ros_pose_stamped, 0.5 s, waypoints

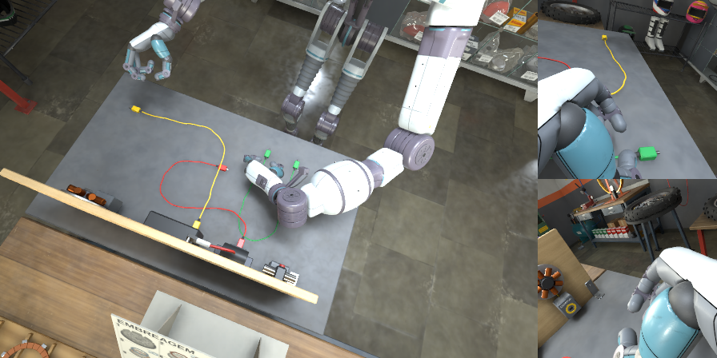R 575 -428 189, 67 47 -57, 57 -82 0, 12, tips 24 35 133, 26 81 135, 9 54 93. L 570 -15 52, -68 -13 -72, -20 98 0, 14, tips 24 -34 133, 26 -83 135, 8 -55 93. Camera 933 110 935, -33 -9 -94, -48 87 8
right_pose: {position: {x: 0.5746, y: -0.4280, z: 0.1888}, orientation: {x: -0.846, y: -0.267, z: -0.441, w: 0.139}}
right_gripper: {position: 0.0117}
right_thumb: {thumb_x: 0.0240, thumb_y: 0.0354, thumb_z: 0.1334}
right_index: {index_x: 0.0258, index_y: 0.0812, index_z: 0.1351}
right_middle: {middle_x: 0.0090, middle_y: 0.0539, middle_z: 0.0932}
left_pose: {position: {x: 0.5702, y: -0.0147, z: 0.0520}, orientation: {x: 0.092, y: -0.924, z: 0.035, w: 0.370}}
left_gripper: {position: 0.0144}
left_thumb: {thumb_x: 0.0240, thumb_y: -0.0340, thumb_z: 0.1328}
left_index: {index_x: 0.0258, index_y: -0.0831, index_z: 0.1349}
left_middle: {middle_x: 0.0085, middle_y: -0.0545, middle_z: 0.0930}

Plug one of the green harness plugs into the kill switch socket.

right_pose: {position: {x: 0.5744, y: -0.4276, z: 0.1885}, orientation: {x: -0.846, y: -0.263, z: -0.443, w: 0.137}}
right_gripper: {position: 0.0125}
right_thumb: {thumb_x: 0.0243, thumb_y: 0.0350, thumb_z: 0.1334}
right_index: {index_x: 0.0258, index_y: 0.0812, index_z: 0.1350}
right_middle: {middle_x: 0.0088, middle_y: 0.0546, middle_z: 0.0928}
left_pose: {position: {x: 0.5654, y: -0.0155, z: 0.0431}, orientation: {x: 0.094, y: -0.925, z: 0.035, w: 0.368}}
left_gripper: {position: 0.0149}
left_thumb: {thumb_x: 0.0240, thumb_y: -0.0341, thumb_z: 0.1321}
left_index: {index_x: 0.0258, index_y: -0.0833, index_z: 0.1349}
left_middle: {middle_x: 0.0084, middle_y: -0.0546, middle_z: 0.0923}
